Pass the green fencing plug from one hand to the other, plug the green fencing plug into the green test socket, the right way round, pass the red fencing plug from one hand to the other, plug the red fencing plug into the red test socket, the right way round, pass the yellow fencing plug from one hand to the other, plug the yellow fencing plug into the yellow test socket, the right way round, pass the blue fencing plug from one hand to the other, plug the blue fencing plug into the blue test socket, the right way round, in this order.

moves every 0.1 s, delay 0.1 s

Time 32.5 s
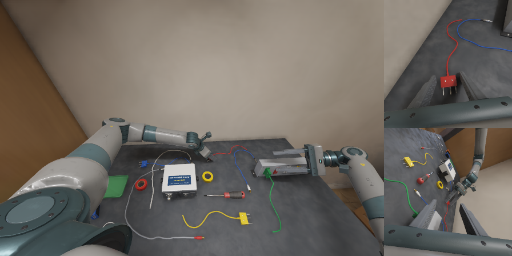C537 R597629354409535521482420557068e627609260 L531671398548582531555500417068e419588361 E529538

L500499499500500501460
L500499499500500501460
L500499499500500500460
L500499499500500500490
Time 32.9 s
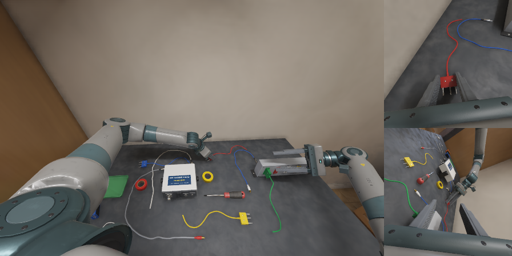C537 R597629354409535521482420557068e627609260 L531671398547582531555500417044e420588361 E529538

L499499499500500500490
L499499499500500500490
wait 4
R503496496498502501468 L500487498
R506493492495505501500 L502474497501501500500
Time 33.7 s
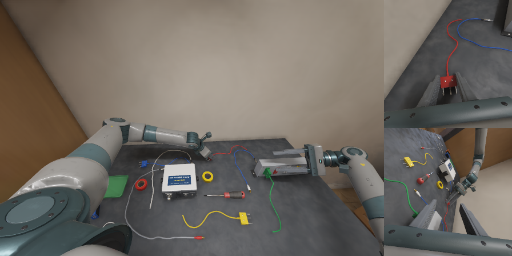C537 R597629354409535521482420558065e627609260 L531671398548582531555500417044e419588361 E529538

R511489488491508502500 L509458493504503498500
R514486484489511503500 L518451487507505497500
R516484482487513503500 L529453479512508495500
R517483481486514504500 L538457472515510493500
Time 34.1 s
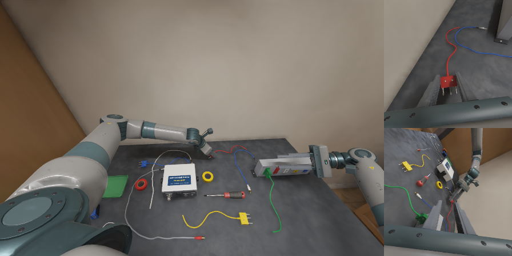C537 R600626351410536525489425565036e630610254 L533660396550580533553502415044e418584362 E529538

R517482482485514504500 L543463468517511492500
R518483482485514504500 L545465467518512491500
R517483483485514504500 L545466466518512491500
R517484482485514504500 L545465466519512491500
